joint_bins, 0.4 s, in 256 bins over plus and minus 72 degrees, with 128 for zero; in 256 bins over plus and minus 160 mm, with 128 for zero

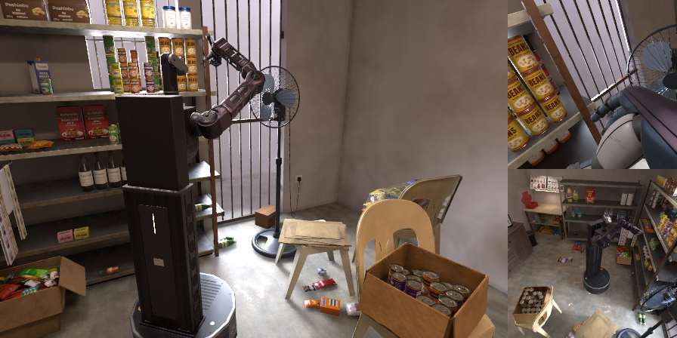R joints 124 30 -67 89 86 -70 107, 494 33 1416, 20 86 -46, 97 -23 0, 39, tips 13 4 105, 13 74 106, 5 37 62, -8 34 55, -18 33 50. Torso joints 641. Base. Camera -1078 -685 1348, 92 27 -30, 28 -96 -1

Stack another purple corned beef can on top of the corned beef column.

128 128 128 128 128 128 128 123 128 128 128 128 128 128 128 128 128 128 128 128 128 128 128 128 100 41 117
